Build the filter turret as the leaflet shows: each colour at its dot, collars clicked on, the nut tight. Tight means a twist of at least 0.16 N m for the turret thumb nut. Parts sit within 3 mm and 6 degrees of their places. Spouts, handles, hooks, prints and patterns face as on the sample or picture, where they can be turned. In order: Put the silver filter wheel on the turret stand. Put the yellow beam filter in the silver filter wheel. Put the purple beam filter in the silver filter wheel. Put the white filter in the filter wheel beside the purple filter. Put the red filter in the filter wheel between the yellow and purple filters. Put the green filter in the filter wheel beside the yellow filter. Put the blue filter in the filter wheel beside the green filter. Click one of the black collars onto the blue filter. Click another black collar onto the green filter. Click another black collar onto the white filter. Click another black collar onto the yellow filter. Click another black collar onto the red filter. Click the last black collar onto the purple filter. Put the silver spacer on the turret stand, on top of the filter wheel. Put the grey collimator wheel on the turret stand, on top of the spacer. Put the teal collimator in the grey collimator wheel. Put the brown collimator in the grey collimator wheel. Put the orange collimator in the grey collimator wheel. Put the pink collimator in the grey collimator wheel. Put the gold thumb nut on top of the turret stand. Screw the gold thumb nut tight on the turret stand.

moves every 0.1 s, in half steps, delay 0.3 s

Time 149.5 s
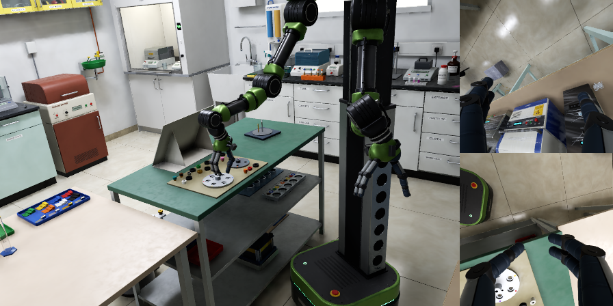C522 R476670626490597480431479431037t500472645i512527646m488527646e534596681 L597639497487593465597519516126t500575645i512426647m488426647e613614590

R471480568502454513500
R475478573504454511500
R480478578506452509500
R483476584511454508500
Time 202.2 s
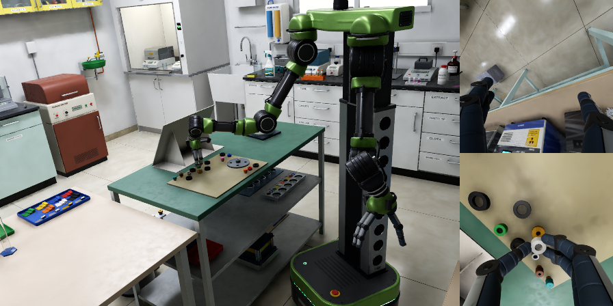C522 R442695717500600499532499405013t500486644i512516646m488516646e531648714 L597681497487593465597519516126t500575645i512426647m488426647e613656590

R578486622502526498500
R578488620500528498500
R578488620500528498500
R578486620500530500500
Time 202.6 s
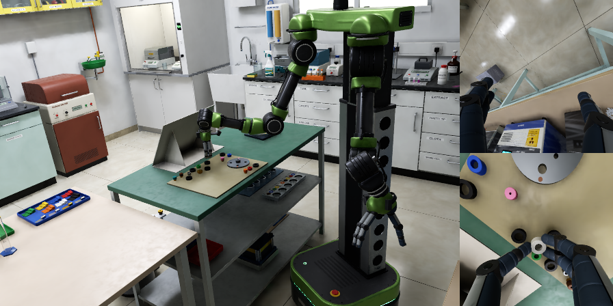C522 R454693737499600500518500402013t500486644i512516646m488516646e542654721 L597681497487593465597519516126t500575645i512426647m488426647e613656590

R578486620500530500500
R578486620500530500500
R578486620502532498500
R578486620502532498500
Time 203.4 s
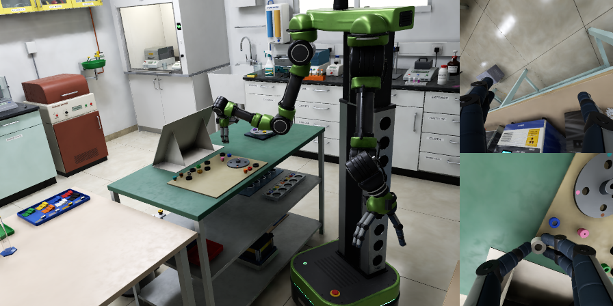C522 R480689777500600500484500401013t500486644i512516646m488516646e554658731 L597681497487593465597519516126t500575645i512426647m488426647e613656590

R578486620502532498500
R578486620502532498500
R578486620502532498500
R578486620502530500500
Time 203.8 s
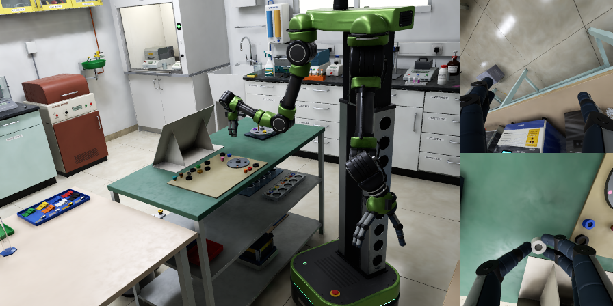C522 R492687797499600499466499406013t500486644i512516646m488516646e556658737 L597681497487593465597519516126t500575645i512426647m488426647e613656590

R578486620502528500500
R578486620500528500500
R578486620500528500500
R578486620500526500500
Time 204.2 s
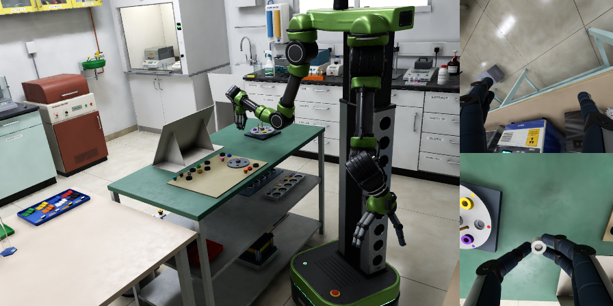C522 R505685817500600500450500414013t500486644i512516646m488516646e556656745 L597681497488593465597519516126t500575645i512426647m488426647e613656590

R578486620502524498500
R578492620502522498500
R576506617502522498500
R569534604502518500500
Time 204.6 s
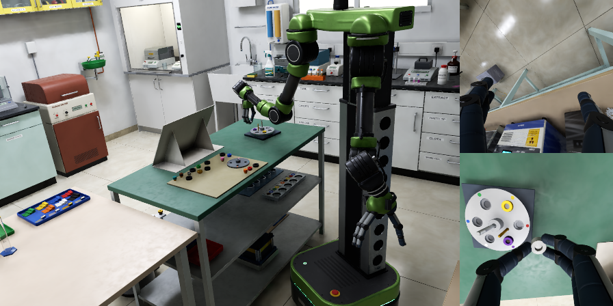C522 R517683837500600499437499422013t500486644i512516646m488516646e555652756 L597681497488593465597519516126t500575645i512426647m488426647e613656590

R556568583502514500500
R539584556
R521578528500504500500
R510554510
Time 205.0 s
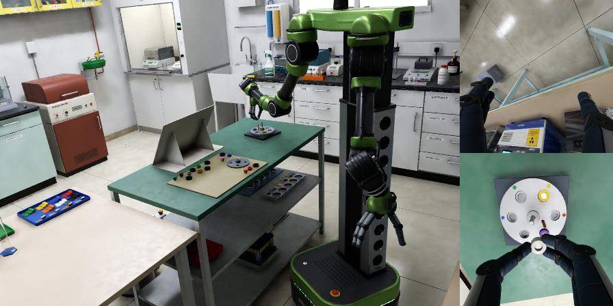C522 R529685856500600500428500430013t500486644i512516646m488516646e556646768 L597681497488593465597519516126t500575645i512426647m488426647e613656590

R504528503
hold
R502502498
R502500498
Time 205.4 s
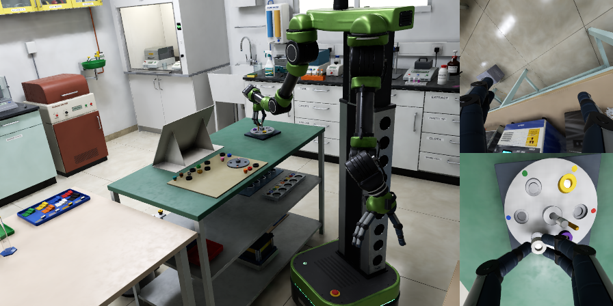C522 R532696861500600499426500432013t500486644i512516646m488516646e557644772 L597681497488593465597519516126t500575645i512426647m488426647e613656590

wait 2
Rt500507498i500491497m500492497
R502498498
R503498496
hold
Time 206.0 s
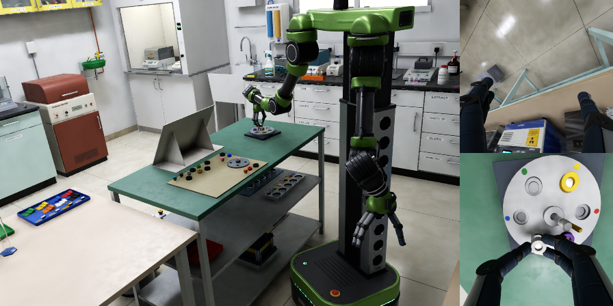C522 R532698861500600500426500432013t500486644i512516646m488516646e557644772 L597681497488593465597519516126t500575645i512426647m488426647e613656590

hold
hold
R502508500
R502514500
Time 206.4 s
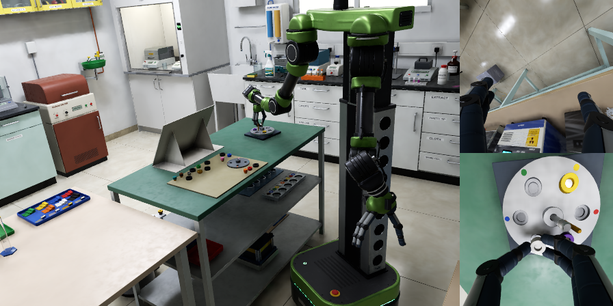C522 R532698861500600500426500432013t500485645i512515646m488515646e557645771 L597681497488593465597519516126t500575645i512426647m488426647e613656590

R502516500
R502512500t500506498i500494498m500495499
Rt500502499i500498499m500498499
R502500500t500499500i500501500m500501500
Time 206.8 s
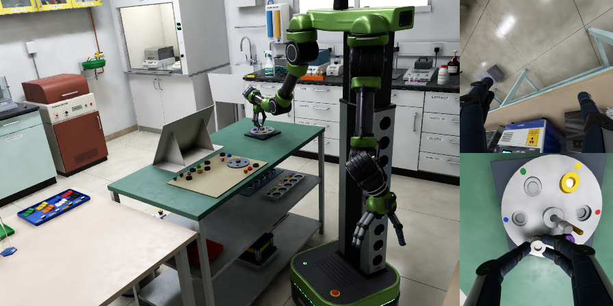C522 R532699861500600500426500432013t500485645i512515646m488515646e557645771 L597681497488593465597519516126t500575645i512426647m488426647e613656590

Rt500498500i500502500m500502500
Rt500497500i500503500m500503500
R502498500
hold
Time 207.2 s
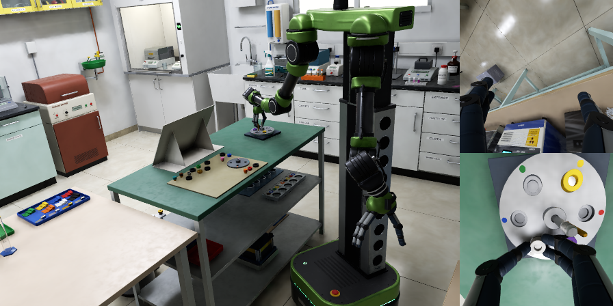C522 R532701861500600500426500432016t500483645i512516646m488516646e557645772 L597681497488593465597519516126t500575645i512426647m488426647e613656590

Rt500498500i500501500
Rt500498500i500501500
R502490500m500501500
R502474500
R502444498
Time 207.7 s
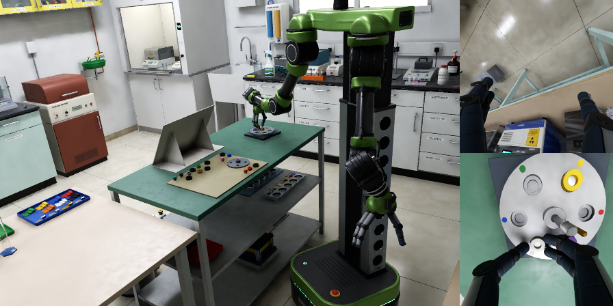C522 R532700861500600500426500432022t500480645i512519646m488519646e557644772 L597681497488593465597519516126t500575645i512426647m488426647e613656590

R501410492
R499392473
R494392444500498500500
R488418410500496500500
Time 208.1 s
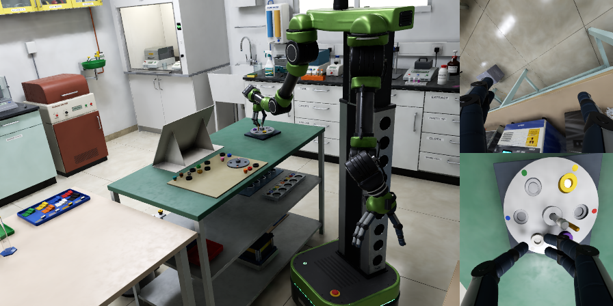C522 R532695861500600500426500432023t500479645i512520646m488520646e557644772 L597681497488593465597519516126t500575645i512426647m488426647e613656590

R483454383500492500500
R479486366500490500500
R479508360498486500500
R479518358498484500500
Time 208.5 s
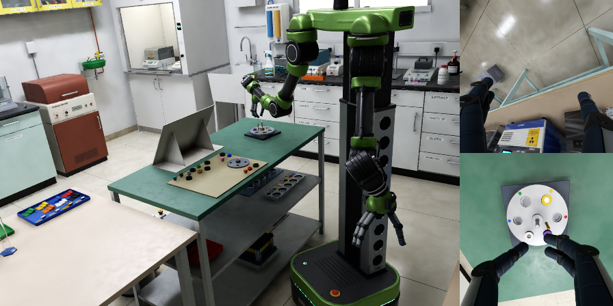C522 R531679851500600501427500431023t500479645i512520646m488520646e557647768 L597681497488593465597519516126t500575645i512426647m488426647e613656590

R479520360498484500500
R479522360498482500500
R479522360498480500500
R479522360498478500500
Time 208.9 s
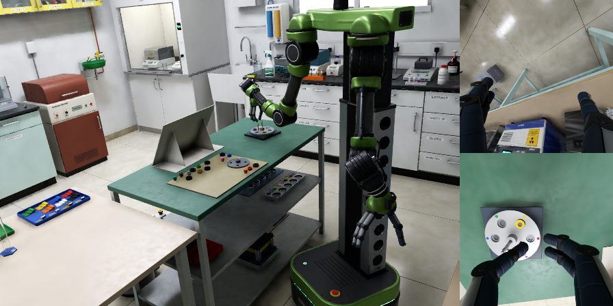C522 R527680828500600501433501426023t500479645i512520646m488520646e561655752 L597681497488593465597519516126t500575645i512426647m488426647e613656590

R479520360498476500500
R479520360498474502500
R478520362498472502500
R480522362498468502500
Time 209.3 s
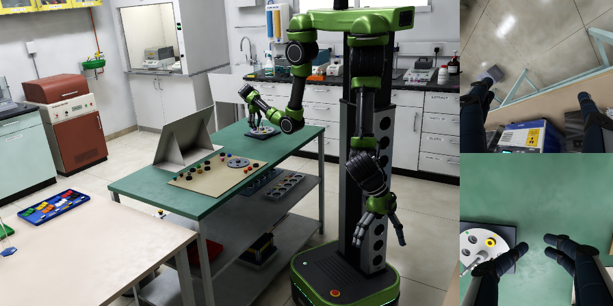C522 R523683805500600501442501419023t500479645i512520646m488520646e568660736 L597681497488593465597519516126t500575645i512426647m488426647e613656590

R478522362500464500500
R478522362500460500500
R478520362498458500500
R478520362498456502500
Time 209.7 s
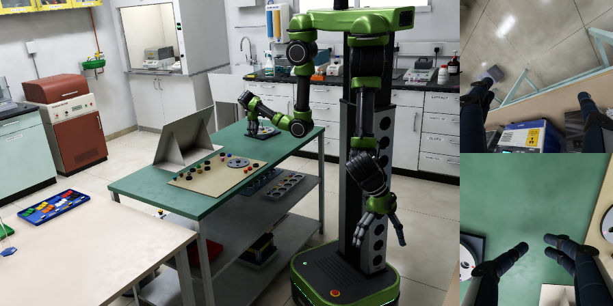C522 R519687782500600501456501410023t500479645i512520646m488520646e578662724 L597681497488593465597519516126t500575645i512426647m488426647e613656590

R476522364498454502500
R478522366498452502500
R477522368498450500500
R477520370498450500500
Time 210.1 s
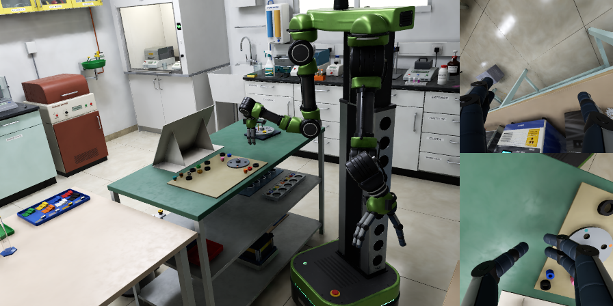C522 R515690758500600502479502402023t500479645i512520646m488520646e589662720 L597681497488593465597519516126t500575645i512426647m488426647e613656590

R479520370498450500500
R478522372496450499500
R478526374496452499500
R479530391498458500500
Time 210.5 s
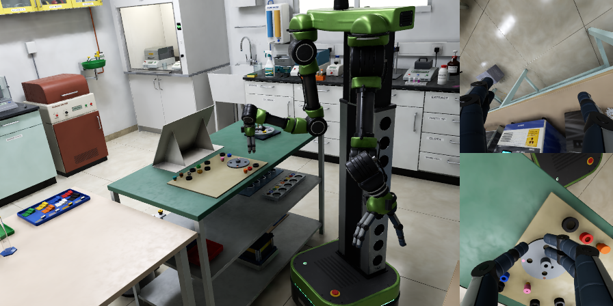C522 R511693736500600502507502400023t500479645i512520646m488520646e595661723 L597681497488593465597519516126t500575645i512426647m488426647e613656590

R486532418498470502500
R490526452498482502500
R496516477
hold
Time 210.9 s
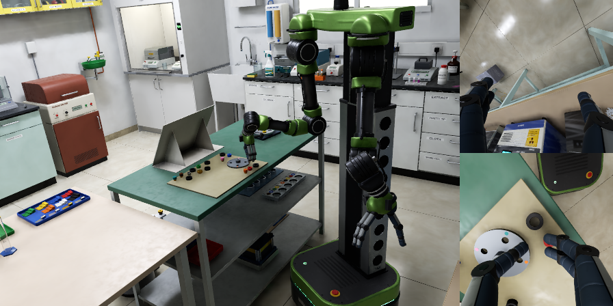C522 R508698716500600502533502405023t500479645i512520646m488520646e594661726 L597681497488593465597519516126t500575645i512426647m488426647e613656590

hold
hold
R500500502
hold
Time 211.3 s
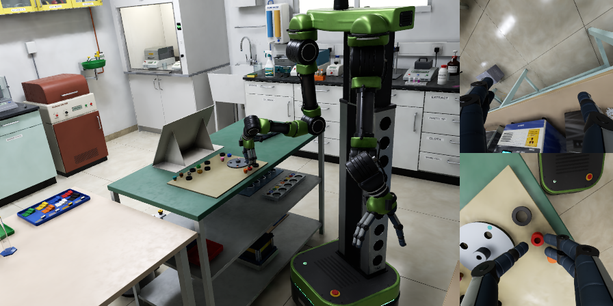C522 R507701712500600501538501407023t500479645i512520646m488520646e593661727 L597681497488593465597519516126t500575645i512426647m488426647e613656590

hold
R500500502
R499500504
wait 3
R502510502498498500500
R502522500
R504532501
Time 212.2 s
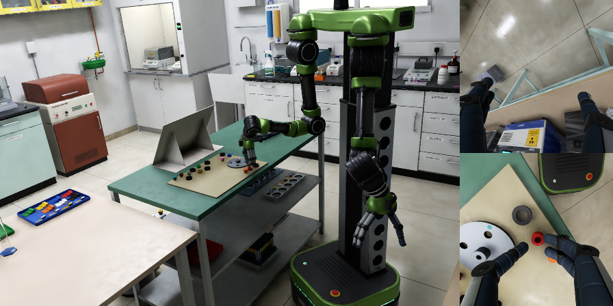C522 R507701712500600501538501407023t500479645i512520646m488520646e592661727 L597681497488593465597519516126t500575645i512426647m488426647e613656590

R504532501t500504500i500497500m500497500
R502522502i500496500
Rt500504500m500497500
Rt500504500i500496500m500497500
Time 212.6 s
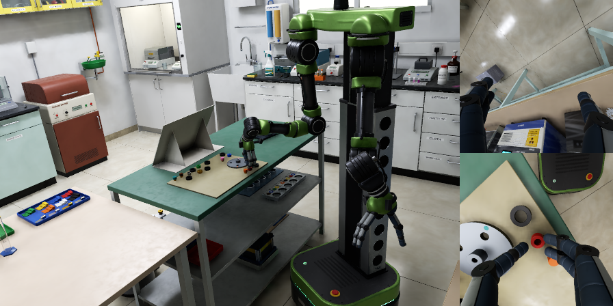C522 R507704712500600500538500408023t500479645i512520646m488520646e593661727 L597681497488593465597519516126t500575645i512426647m488426647e613656590

Rt500499500i500501500m500500501
Rt500503499i500498499m500499500
Rt500508497i500494498m500495498
Rt500511496i500492497m500493497
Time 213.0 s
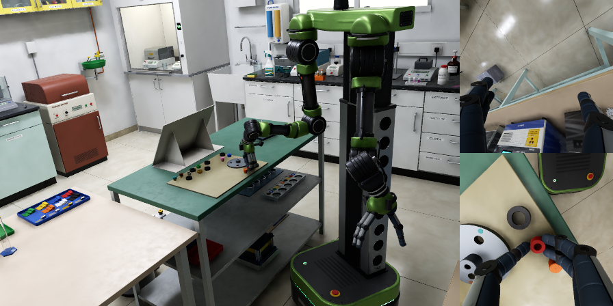C522 R507706712500600500538500408017t500483646i512517647m488517646e594661727 L597681497488593465597519516126t500575645i512426647m488426647e613656590

Rm500493497
R502490502i500492498m500493498
R501476506
R505462527500502500500
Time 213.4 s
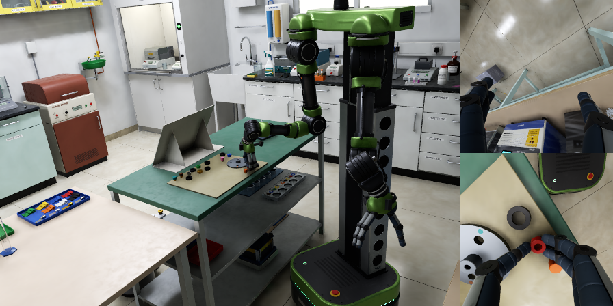C522 R507706712500600500538500408015t500484645i512517646m488517646e594661727 L597681497488593465597519516126t500575645i512426647m488426647e613656590

R509458565500508500500
R515462598500514500500
R518474623500518500500
R522484634500520500500
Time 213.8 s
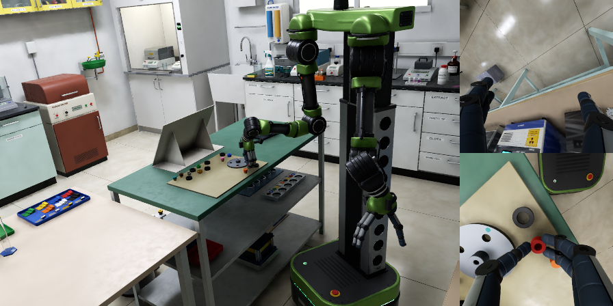C522 R507702714500600500538500407015t500484645i512516646m488517646e594661727 L597681497488593465597519516126t500575645i512426647m488426647e613656590

R521492640502522500500
R521496642502522498500
R521496642502522498500
R521496642502520500500
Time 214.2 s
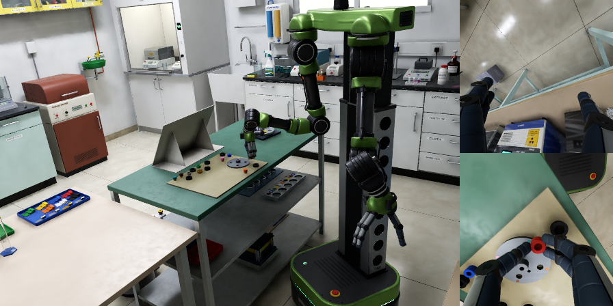C522 R510698734500600499528499404015t500484645i512516646m488516646e599660724 L597681497487593465597519516126t500575645i512426647m488426647e613656590

R521496642502516500500
R521496642502514500500
R523496642502510500500
R521496644502508500500
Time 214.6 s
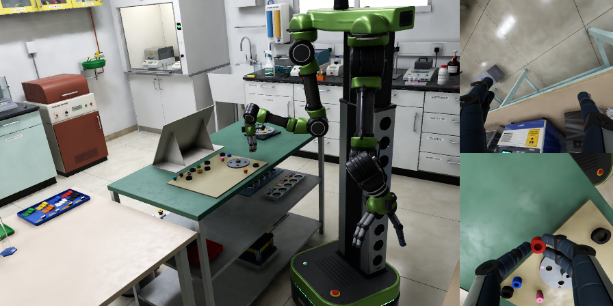C522 R513698754500600499518499402015t500484645i512516646m488516646e598660718 L597681497487593465597519516126t500575645i512426647m488426647e613656590

R521496642
R521496642
R521496642
R521496644502498500500
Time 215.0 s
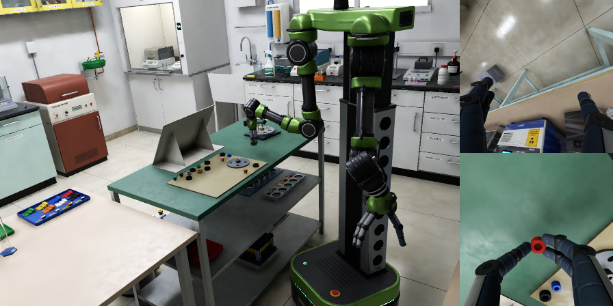C522 R517697780500600499511499401015t500484645i512516646m488516646e590661717 L597681497487593465597519516126t500575645i512426647m488426647e613656590

R521496642502496500500
R523496642502492500500
R523496642502490500500
R521496640502488500500
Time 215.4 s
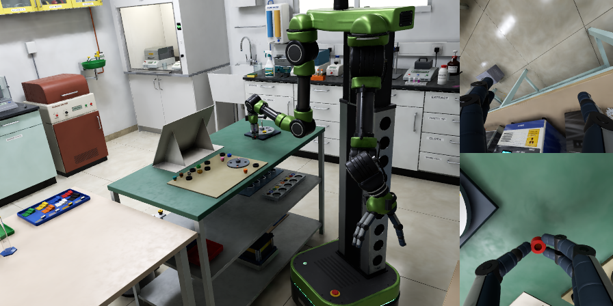C522 R520696803500600499511499401015t500484645i512516646m488516646e579662724 L597681497487593465597519516126t500575645i512426647m488426647e613656590

R520500636502488500500
R517506617502488500500t500508497i500491497m500492497
R515512586
R511514551502494500500
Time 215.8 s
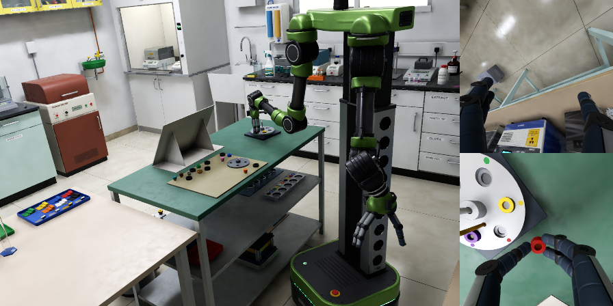C522 R523696826500600499517499401015t500484645i512516646m488516646e571660737 L597681497487593465597519516126t500575645i512426647m488426647e613656590

R506510523
hold
hold
hold
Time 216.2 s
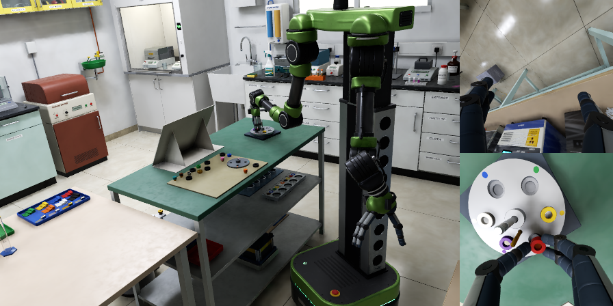C522 R525698840500600500521499402015t500484645i512516646m488516646e568658747 L597681497488593465597519516126t500575645i512426647m488426647e613656590

hold
hold
hold
R504498499
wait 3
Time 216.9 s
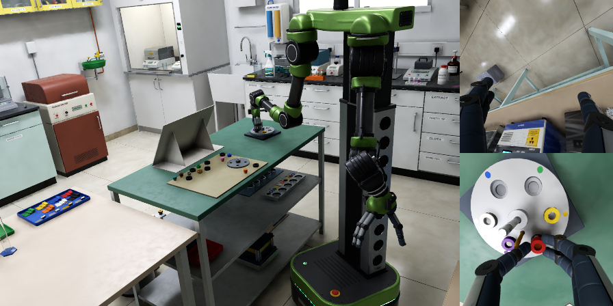C522 R525698841500600500522500402015t500484645i512516646m488516646e568658748 L597681497488593465597519516126t500575645i512426647m488426647e613656590

hold
R502506502
R500510502
R500514502
R500512500t500506498i500493497m500494498
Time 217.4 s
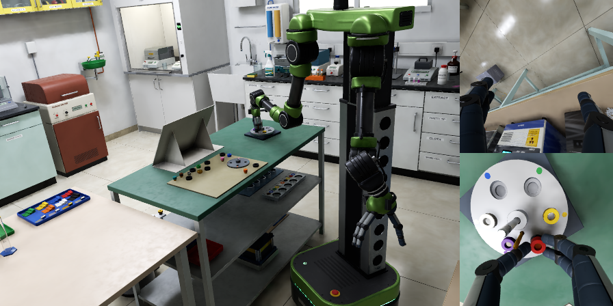C522 R525698840500600500522500402015t500484645i512516646m488516646e568658748 L597681497488593465597519516126t500575645i512426647m488426647e613656590

R502506500t500502499i500498499m500498499
Rt500499500i500501500m500501500
Rt500498500i500502500m500502500
Rt500498500i500503500m500503500
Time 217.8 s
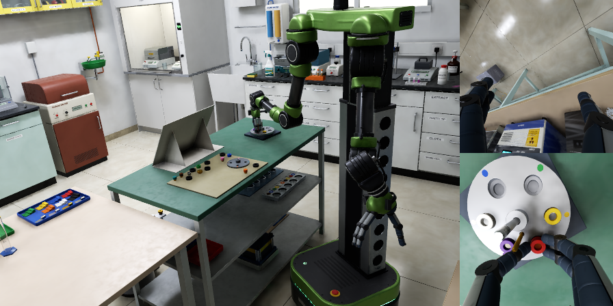C522 R525700841500600500522500402015t500484645i512516646m488516646e568658748 L597681497488593465597519516126t500575645i512426647m488426647e613656590

Ri500502500m500502500
Rt500499500m500501500
Rt500498500i500501500
hold
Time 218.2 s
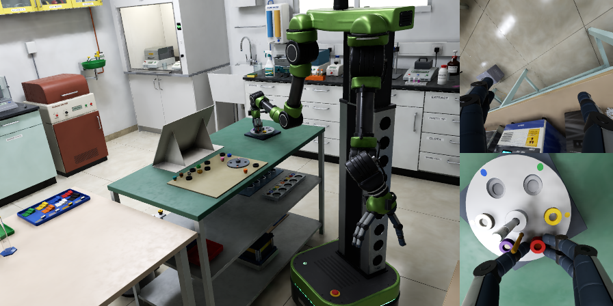C522 R525701841500600500522500402020t500481645i512518646m488518646e568658748 L597681497488593465597519516126t500575645i512426647m488426647e613656590

R500490498m500501500
R497476493
R480470474
R453472443
R431482412
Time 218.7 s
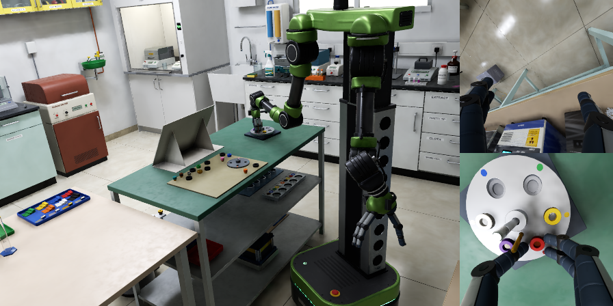C522 R525700840500600500522500402023t500479645i512520646m488520646e568658748 L597681497488593465597519516126t500575645i512426647m488426647e613656590

R417490396498498500500
R412496389
R411500386498496500500
R409500386500496500500
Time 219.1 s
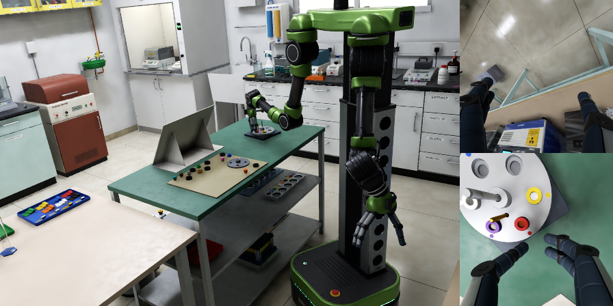C522 R519696833500600500522500402024t500479645i512520646m488520646e567658744 L597681497488593465597519516126t500575645i512426647m488426647e613656590

R409500386500494502500
R409500386500494502500
R411500386498494502500
R411502386498494500500
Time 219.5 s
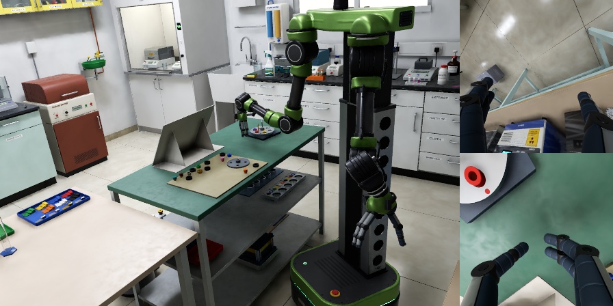C522 R502696812501600500524500403024t500479645i512520646m488520646e566660737 L597681497488593465597519516126t500575645i512426647m488426647e613656590

R408502388498494500500
R408500388500494500500
R408500388500494502500
R409500386
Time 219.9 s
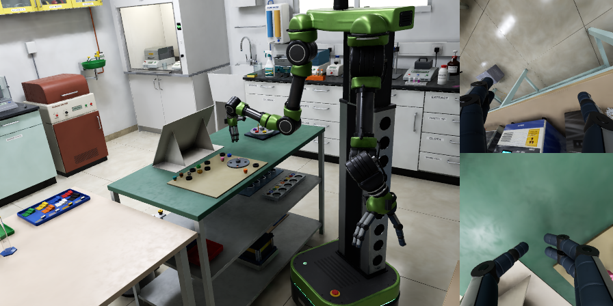C522 R487696793501600500527500404024t500479645i512520646m488520646e564660733 L597681497488593465597519516126t500575645i512426647m488426647e613656590

R409500386498496502500
R411500386
R411500386498496500500
R409500386
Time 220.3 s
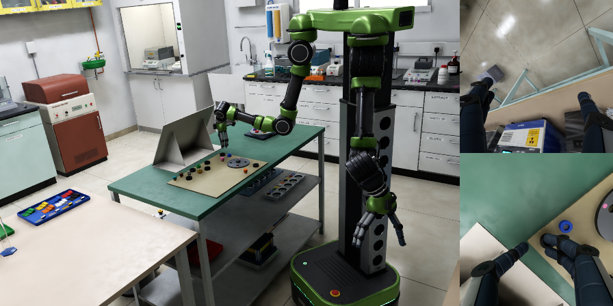C522 R471696774500600501530500405024t500479645i512520646m488520646e557659731 L597681497488593465597519516126t500575645i512426647m488426647e613656590

R409500386
R410500388500500502500
R412502391500502502500
R426508405
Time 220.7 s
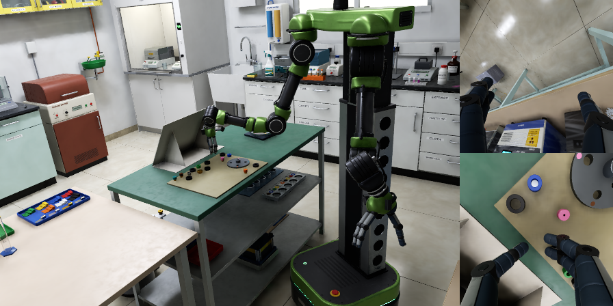C522 R456697755501600500532500405024t500479645i512520646m488520646e547656727 L597681497488593465597519516126t500575645i512426647m488426647e613656590

R446516429498502502500
R467518457498502502500
R485512481
hold
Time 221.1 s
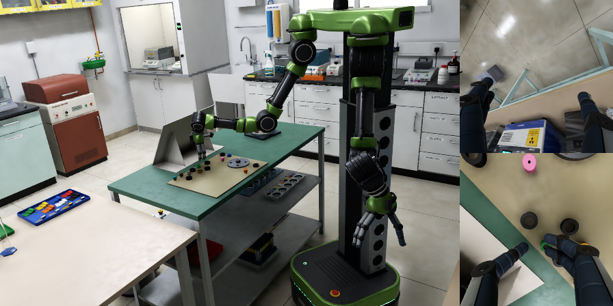C522 R442698737500600500531500405024t500479645i512520646m488520646e534650722 L597681497488593465597519516126t500575645i512426647m488426647e613656590

hold
hold
hold
R502514500
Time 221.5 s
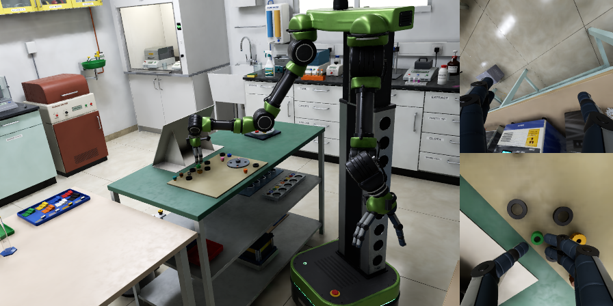C522 R438700733500600500530500405024t500479645i512520646m488520646e530647720 L597681497488593465597519516126t500575645i512426647m488426647e613656590

R502530500
R502538500
R502536500t500503500i500496500m500497500
R502522502t500504500m500496500
Ri500495500
